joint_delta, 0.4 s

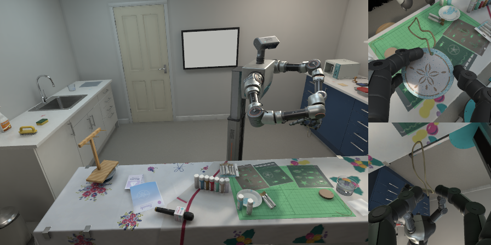R joints 38 64 -23 91 -80 103 12, 484 -387 400, -6 50 -86, -99 -13 0, 17, tips 0 -19 145, 23 103 129, 0 16 147, -23 103 129. L joints 99 -7 -130 81 15 17 166, 487 -287 355, -14 -78 -61, -97 22 -6, 78, tips 0 43 145, 23 -18 147, 0 -53 147, -23 -46 148. Torso joints 828. Base. Camera 494 -1879 1081, -49 75 -44, 85 52 -5

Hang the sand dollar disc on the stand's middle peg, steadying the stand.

R560542451434532521439498t500501500i500499500m500501500r500499501 L500500500500500500500485t500487498i500500500m500500500r500518499 B500500500
